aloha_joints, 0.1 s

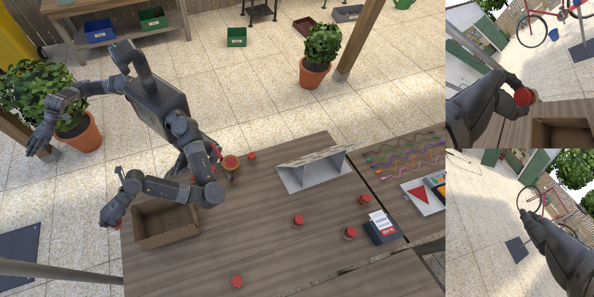R joints 53 61 -30 124 55 -82 39, 469 -268 364, 24 4 -97, 96 13 24, 30, tips 55 104 74, 27 145 96, 5 153 102, -18 142 101, -40 124 85. L joints 55 62 -33 123 56 -81 39, 473 274 364, 24 -3 -97, -96 13 -24, 39, tips 16 -18 124, 24 -72 125, 7 -73 125, -10 -43 56, -22 -42 51. Torso joints 378. Base. Camera 351 809 1281, -37 -39 -84, -66 75 -5
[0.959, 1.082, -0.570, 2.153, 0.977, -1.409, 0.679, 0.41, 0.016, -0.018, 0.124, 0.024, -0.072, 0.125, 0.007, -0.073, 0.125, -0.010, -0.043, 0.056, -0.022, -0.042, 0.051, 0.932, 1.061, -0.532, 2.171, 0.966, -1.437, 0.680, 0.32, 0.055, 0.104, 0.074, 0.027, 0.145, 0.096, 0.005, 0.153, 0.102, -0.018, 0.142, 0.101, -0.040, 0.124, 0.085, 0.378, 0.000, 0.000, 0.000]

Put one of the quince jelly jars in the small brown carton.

[0.960, 1.081, -0.569, 2.154, 0.978, -1.410, 0.680, 0.26, 0.017, -0.038, 0.120, 0.023, -0.062, 0.123, 0.006, -0.063, 0.122, -0.011, -0.043, 0.056, -0.022, -0.041, 0.051, 0.932, 1.062, -0.531, 2.171, 0.966, -1.436, 0.680, 0.32, 0.055, 0.104, 0.074, 0.027, 0.145, 0.096, 0.005, 0.153, 0.102, -0.018, 0.145, 0.097, -0.040, 0.125, 0.084, 0.378, 0.000, -0.009, 0.052]
